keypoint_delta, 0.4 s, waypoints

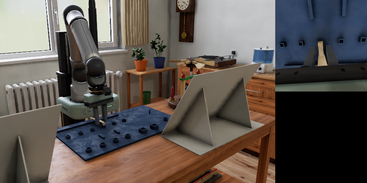R -155 394 994, 5 100 2, -78 5 -63, 25. Base. Camera 431, 0 26 96, 100 1 0

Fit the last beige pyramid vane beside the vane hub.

R500500500481501484519498516 B500500500
